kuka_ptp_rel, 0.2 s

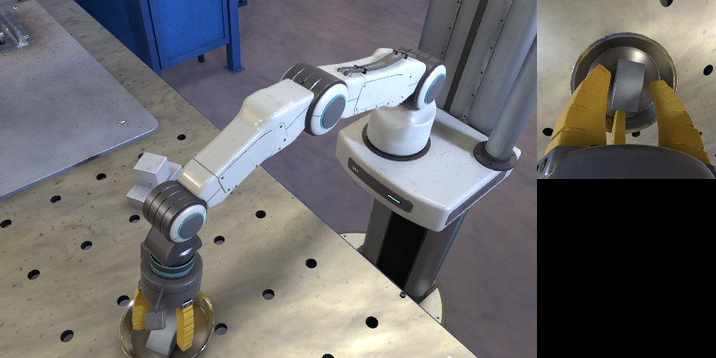R joints -6 64 42 61 126, 694 66 33, 22 2 -97, 85 -50 18, 65. Torso joints 578. Camera 791 440 747, -43 -53 -73, -78 63 0

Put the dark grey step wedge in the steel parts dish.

GRIP(64.5)
